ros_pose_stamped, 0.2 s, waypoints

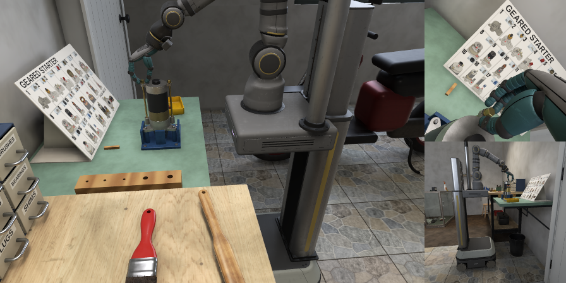R 451 2 1043, -1 0 -100, 99 -11 -1, 14, tips 13 26 104, 20 53 105, 5 53 105. Base. Camera 322 919 1379, -8 -84 -53, -100 10 0
pose: {position: {x: 0.4506, y: 0.0015, z: 1.0433}, orientation: {x: -0.744, y: -0.668, z: 0.003, w: 0.002}}
gripper: {position: 0.0140}
thumb: {thumb_x: 0.0131, thumb_y: 0.0264, thumb_z: 0.1043}
index: {index_x: 0.0196, index_y: 0.0530, index_z: 0.1049}
middle: {middle_x: 0.0052, middle_y: 0.0531, middle_z: 0.1048}
base: {forward: 0.0000, left: 0.0000, turn_left: 0.000}

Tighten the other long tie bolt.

pose: {position: {x: 0.4509, y: 0.0005, z: 1.0431}, orientation: {x: -0.622, y: -0.783, z: 0.004, w: 0.001}}
gripper: {position: 0.0147}
thumb: {thumb_x: 0.0122, thumb_y: 0.0259, thumb_z: 0.1044}
index: {index_x: 0.0203, index_y: 0.0536, index_z: 0.1050}
middle: {middle_x: 0.0052, middle_y: 0.0540, middle_z: 0.1050}
